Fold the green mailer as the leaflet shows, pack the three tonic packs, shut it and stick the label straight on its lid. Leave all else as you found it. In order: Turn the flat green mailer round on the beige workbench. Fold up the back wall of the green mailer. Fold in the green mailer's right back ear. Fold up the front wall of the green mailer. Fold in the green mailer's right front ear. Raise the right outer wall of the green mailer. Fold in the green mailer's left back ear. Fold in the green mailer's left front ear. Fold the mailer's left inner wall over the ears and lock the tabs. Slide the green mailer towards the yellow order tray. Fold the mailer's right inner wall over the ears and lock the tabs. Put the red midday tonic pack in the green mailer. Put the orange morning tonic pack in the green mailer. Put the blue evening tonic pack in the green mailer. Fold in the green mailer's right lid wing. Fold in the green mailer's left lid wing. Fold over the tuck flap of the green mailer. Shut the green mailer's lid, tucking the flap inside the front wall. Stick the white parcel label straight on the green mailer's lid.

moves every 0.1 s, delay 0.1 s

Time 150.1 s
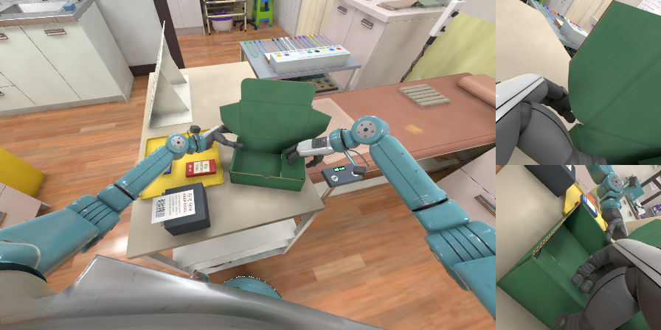C554 R543620343498598518402495517042t515518624i521575625m504575625e593581268 L492617369596527493498482402060t516491624i521416626m504416625e414594284 E512554

hold
hold
R501506501499500499500t500504500i499500500m500495500
R501509501499501497500
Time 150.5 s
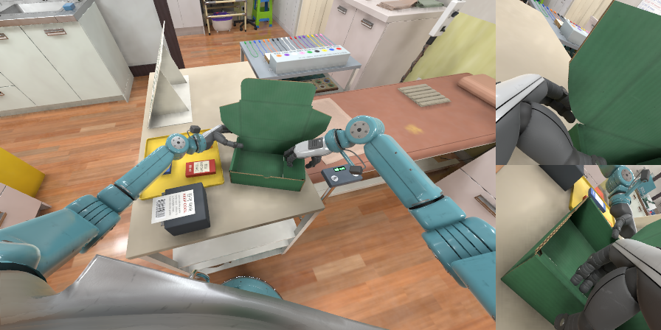C554 R543621343499598518402496517041t515518624i521575625m504575625e593581269 L492617369596527493498482402060t516491624i521416626m504416625e414593284 E512554

R502511501499501496500t500504500m500501500
R502510501499501497500t500504500m500502500
R502510502499501497500i501500500
R502511502499500497500t500503500i501500500
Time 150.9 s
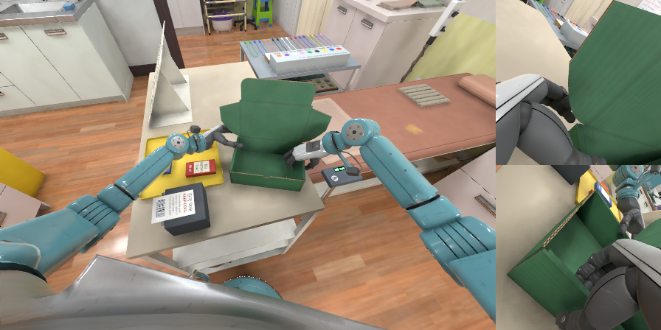C554 R543625343504599517402501518037t515523624i520575625m504575625e592582269 L492617369596527493498482402060t516491624i521416626m504416625e414593284 E512554

R501511502499500496500t500503500
R501509502t500503500
Rt500503500 Lt486496498
R502501501t500503500
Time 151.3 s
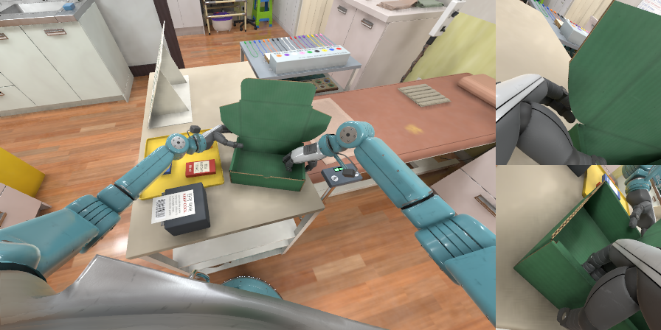C554 R544628343508598516402505518034t516527624i521576625m504575625e591582270 L492617369596527493498482402060t516491624i521416626m504416625e414593284 E512554

R502499501500500501500
R502499501t499503500 Lt486496499
R502499500501500501500i499500500m500499500
R502498500501500502500t500503500
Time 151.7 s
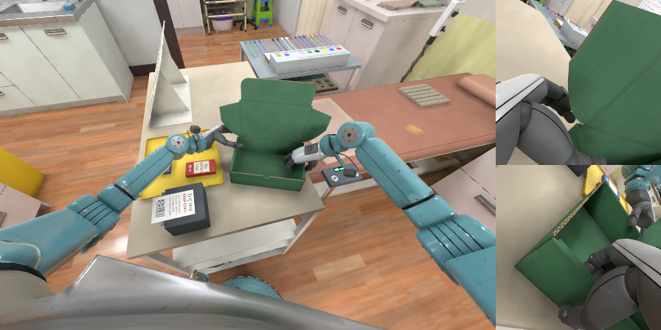C554 R544628343507598516402504518031t515530624i521577625m504576625e592582269 L492617369596527493498482402060t516491624i521416626m504416625e414593284 E512554

R502498501m500499500
R502499501500500502500t500502500
R502499501t500502500i501500500
R502499500500500501500
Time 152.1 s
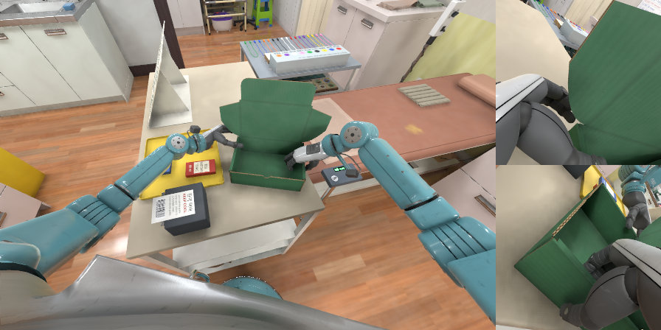C554 R545627343504598517402501518030t515532624i521577625m504577626e592582268 L492617369596527493498482402060t516491625i521416626m504416625e414593284 E512554

R502499500500500501500t500502500
R502499500500499502500t500502500
Rt500502500
Rt500502500m500499499
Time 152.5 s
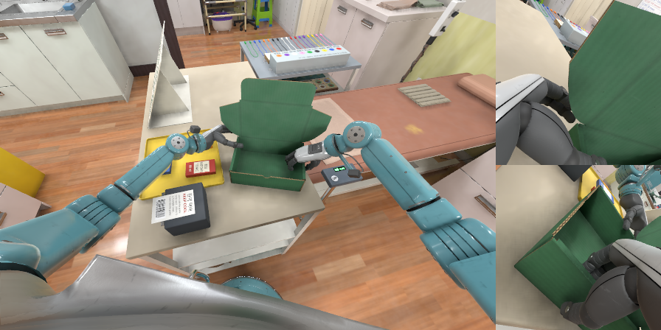C554 R545626343502598517401499517028t515534624i522578626m504577626e593582268 L492617369596527493498482402060t516491625i521416626m504416625e414593284 E512554

Rt500502500
hold
Rt499502500m500499500 Lt486495498
Rt499502500m501500500
hold
Rt500503500 Lt486496498
Rt501512496i499490499m500494499
Rt503526487i499479495m500489497
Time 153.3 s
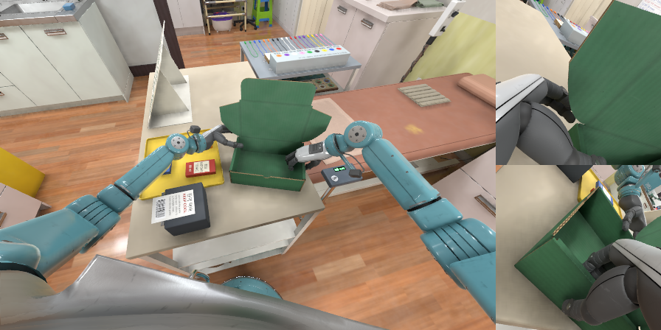C554 R545626343502598517401499517025t515538624i522578626m505578625e593582268 L492617369596527493498482402060t516491624i521416626m504416625e414593284 E512554

Rt505536479i499472492m500484496
Rm500487496
Rt505534480i499475493m500487497
Rt505534480
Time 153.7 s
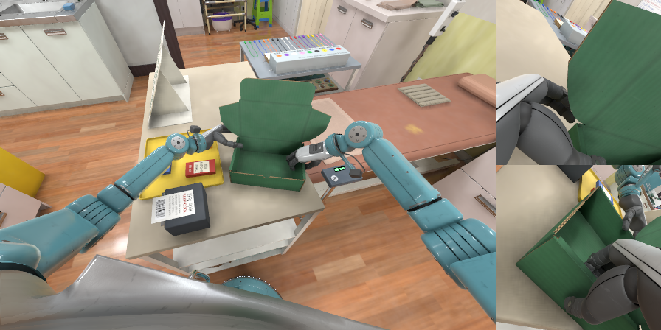C554 R546626343502599517401499517010t515544622i521568624m504569623e593582268 L492617369596527493498482402060t516491624i521416626m504416625e414593284 E512554

Rt505532481i499481494m500493498
R496500502500500500500t505530482i499483494m500493498
Lt486497499
R496502501
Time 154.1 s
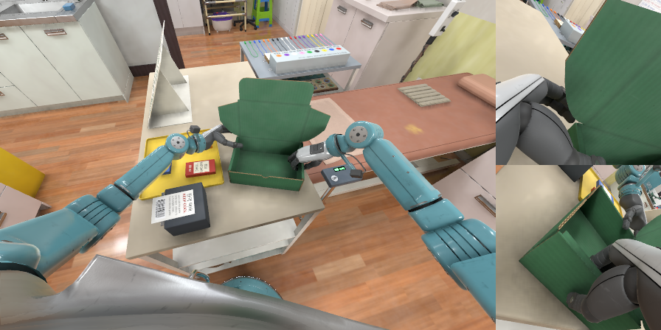C554 R546627343503599517402500517004t515547621i520565623m504567623e593582268 L492617369596527493498482402060t515490624i521416626m504416625e414593284 E512554

R497504501
hold
hold
R497501502
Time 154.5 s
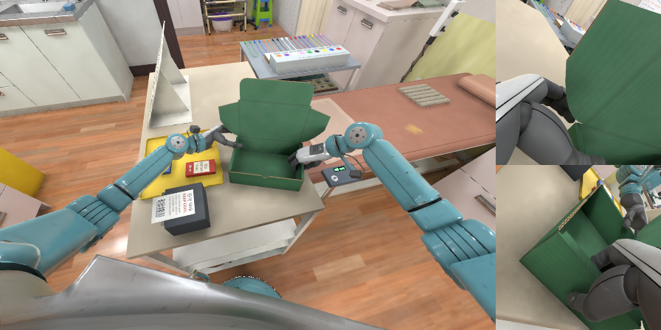C554 R546627343503599517402500517004t515547621i520565623m504567623e593582268 L492617369596527493498482402060t515491625i521416626m504416625e414593284 E512554

R497499501
R497498501
R497497502 Lt487496498
hold
hold
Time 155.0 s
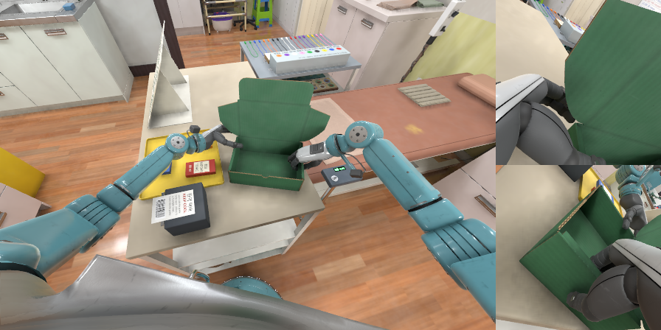C554 R546626343503599517402500517004t515548621i520565624m504567623e593582268 L492617369596527493498482402060t515491624i521416626m504416625e414593284 E512554

hold
R496501501499501497500t504527485i500484495 Lt487497499
R496503501499501494500t503521489i500487497m500495499
R495504502499501492500t502518491i501490497m500497499
R496505501499501492500t502516492i500492497m500498499
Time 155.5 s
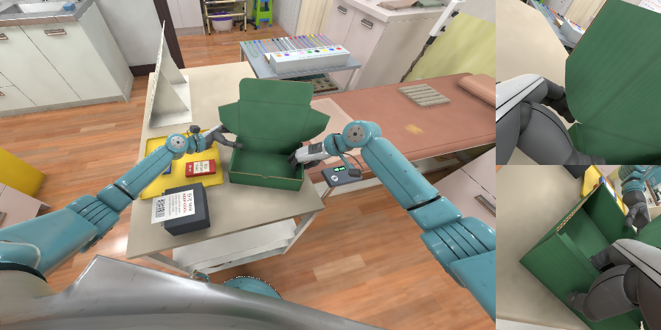C554 R546627343510598516402507519004t515547622i521565624m504566624e592581269 L492617369596527493498482402060t515491625i521416626m504416625e414593284 E512554

R496507501498502492500t502515493i500494498m500499499
R496509501498502491500t501513494i500495499m500499500
R496510501498501491500t501512495i500496499
R497510501498501492500m500500501
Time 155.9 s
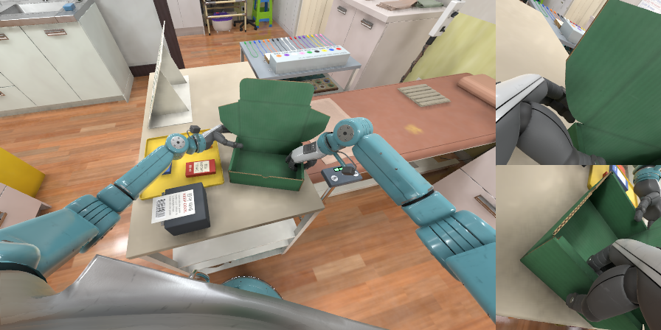C554 R546628343520597514404517521006t514546622i521565624m504567623e590580272 L492617369596527493498482402060t515491625i521416626m504416625e414593284 E512554

R497507501498501495500i500497499 Lt488497498
Ri500497500
Rt502512495
Rt502513495i500496500m500498499
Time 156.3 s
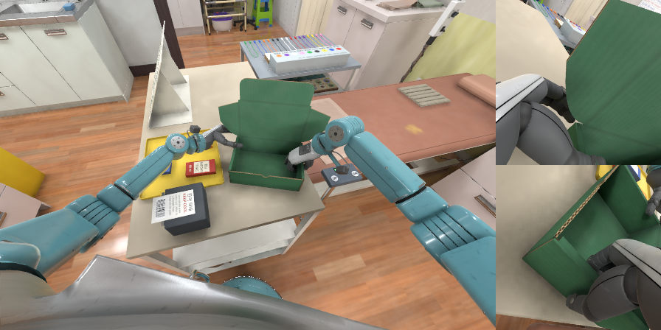C554 R546629343526596512405523522006t514545622i521566624m504568624e589580273 L492617369596527493498482402060t515490624i521416626m504416625e414593284 E512554

Rt502510496i500497499 Lt488500499i500497500m500497500
Rt501503499i500499500m500499500 Lt487507499i500492500m500492500
R498503500t500499500i500501500m500501501 Lt487515498i500487500m500487500
R498502500t500499500i500502500m500502501 Lt487516498m500489500
R499498500500500500500t500499500i500503500m500503500 L501507496501501501500t487515497
